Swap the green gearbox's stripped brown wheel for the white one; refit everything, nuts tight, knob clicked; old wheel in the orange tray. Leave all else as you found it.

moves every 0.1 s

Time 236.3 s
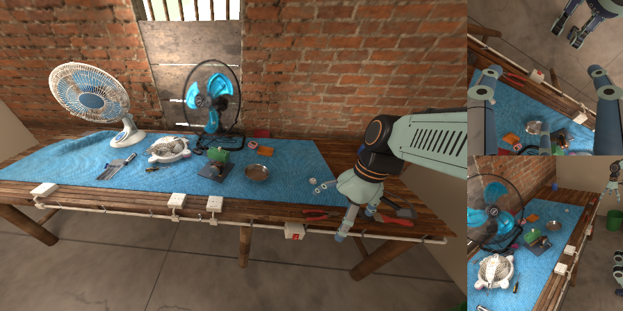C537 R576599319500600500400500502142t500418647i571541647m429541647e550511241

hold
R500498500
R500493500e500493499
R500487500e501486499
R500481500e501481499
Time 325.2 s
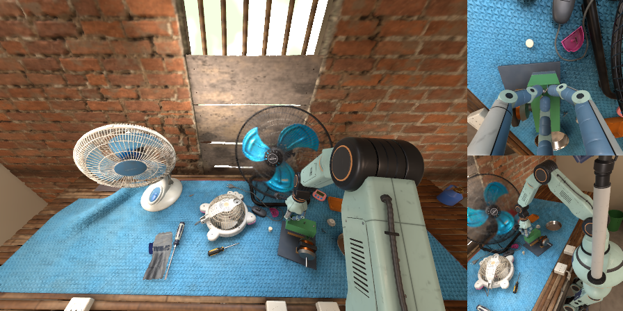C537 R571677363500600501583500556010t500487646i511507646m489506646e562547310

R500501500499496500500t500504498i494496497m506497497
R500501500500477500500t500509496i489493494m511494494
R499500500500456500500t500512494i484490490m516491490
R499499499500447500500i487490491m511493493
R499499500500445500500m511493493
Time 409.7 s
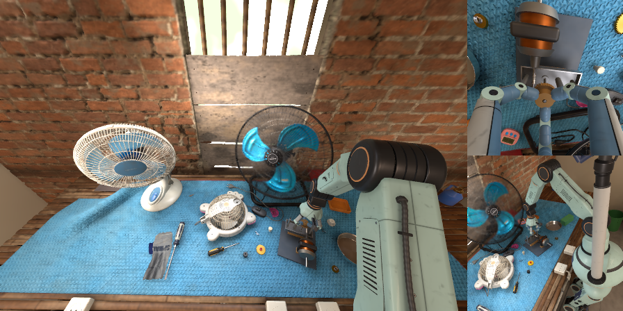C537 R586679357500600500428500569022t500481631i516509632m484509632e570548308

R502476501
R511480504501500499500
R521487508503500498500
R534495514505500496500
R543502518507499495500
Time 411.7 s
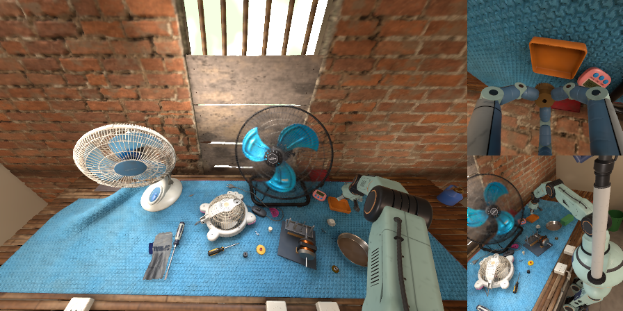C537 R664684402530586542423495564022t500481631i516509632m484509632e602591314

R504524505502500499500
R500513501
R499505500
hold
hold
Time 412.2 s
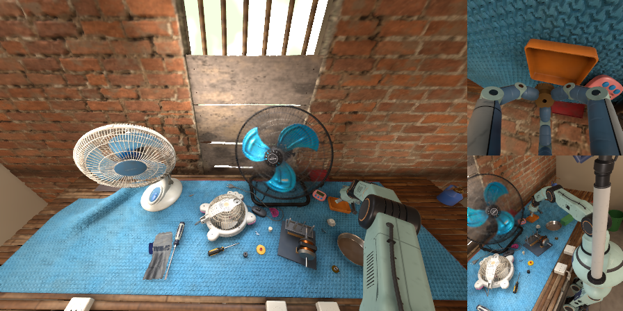C537 R667692404531584545423494564022t500481631i516509632m484509632e603598314

R502506503500500499500
R504513506
R503520504
R501521501
R500519500
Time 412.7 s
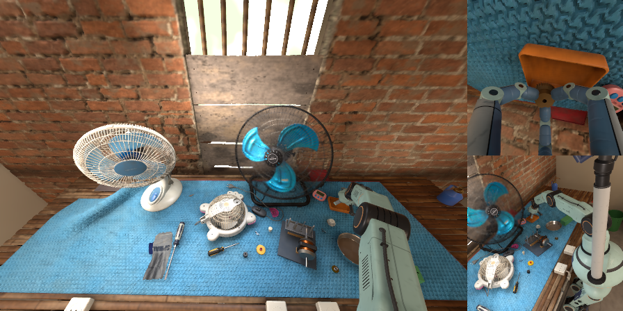C537 R668699406531584544423495564022t500481631i516509632m484509632e604609314

R500515501
R500508501
hold
hold
hold
R500502500
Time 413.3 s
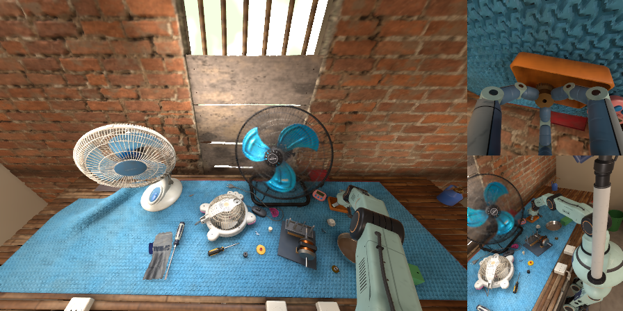C537 R668704406531584545423495564022t500481631i516509632m484509632e603614314

R500503500
R499504500
R499504500
R500503500
hold
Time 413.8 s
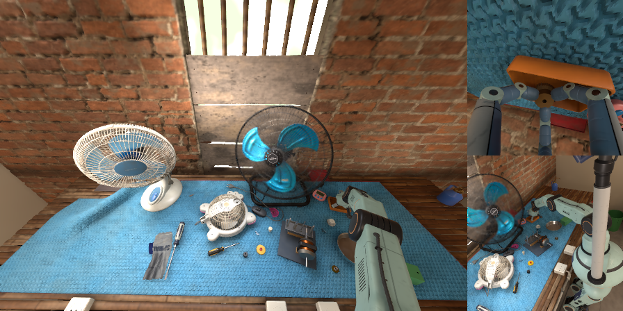C537 R668705406532584545423495564022t500481631i516509632m484509632e603616314

hold
Rt500503498i495497497m505497497
R500500500t500500499i500499500m501500500
Rt500498500i502501500m498501500
Rt500496500i504502500m497502500
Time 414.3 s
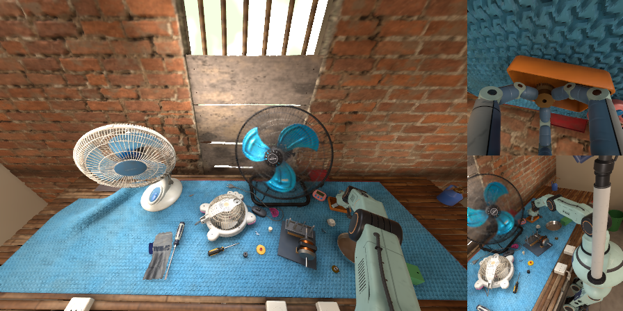C537 R668705406531584545423495564024t500479631i517510632m483510632e603616314

hold
Ri502501500m498501500
hold
Rt500498501
Ri501501500
Rt500498501
R500500500t500498501
Rt500497501
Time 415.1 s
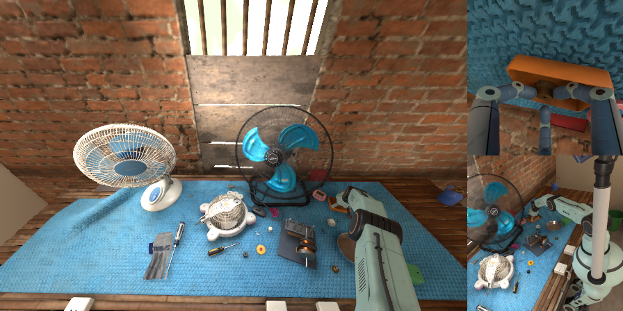C537 R668705406532584544423495564030t500477631i520512632m480511632e603615314

hold
hold
R501494500
R501488500
R500483500i501500500m499501500
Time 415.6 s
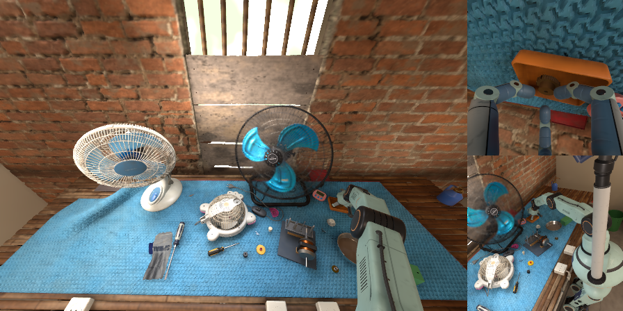C537 R668703406532584545423495564032t500474632i520512632m480511632e603612314

R499482499500500501500t500501500
R493484493497500503500i501501501
R486488485493501505500
R477495476489501508500t500500501
R469503468485501511500i501500500m499500500
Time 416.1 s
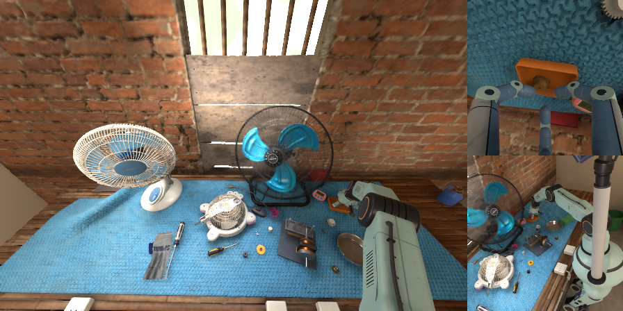C537 R662696399525590536424495565033t500475632i521513632m479512632e602597315

R467506465484502512500
R467507464483502512500
R467507464483502512500
R469507467484502512500
R477505476488501509500
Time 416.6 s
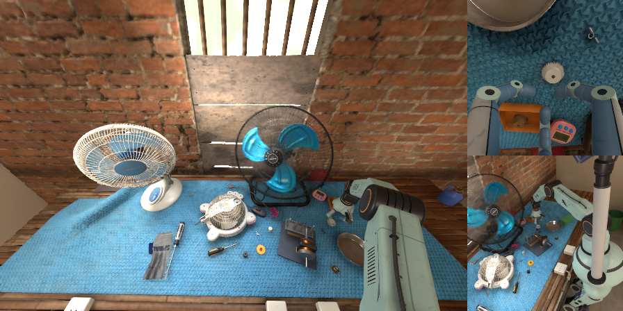C537 R642700378504600506428499569034t500475633i522512632m478512632e600589315

R484504483491501506500
R491502491
R497501497498500502500
hold
hold
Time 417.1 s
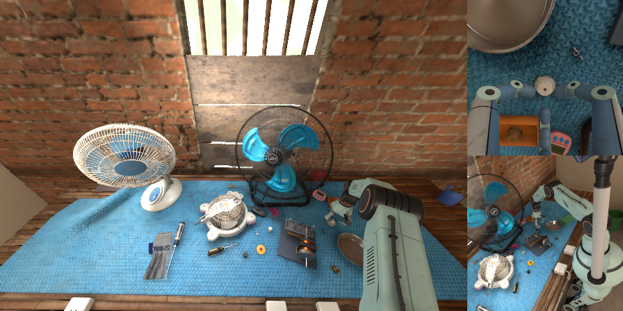C537 R639701375500600500428500570034t500475633i522512632m478512632e599589315

R500508500
R500516500
R500517500
R500514500
R500509500
